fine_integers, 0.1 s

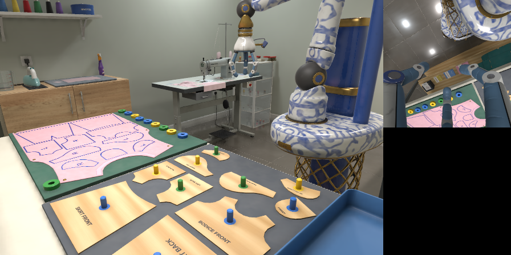R 201 -221 245, -1 0 -100, 76 65 -1, 61, tips 0 -46 147, 30 17 147, -30 17 147. Base. Camera 991 629 386, -49 -81 -32, -85 53 -3
20113,-22111,24491,-13055,-28506,79,6094,0,-4590,14678,3005,1744,14691,-3007,1742,14692,0,0,0

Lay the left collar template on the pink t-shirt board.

21704,-20692,23073,-15421,-27418,-25,3944,0,-3390,14678,1905,1144,14691,-1907,1142,14692,0,1,0
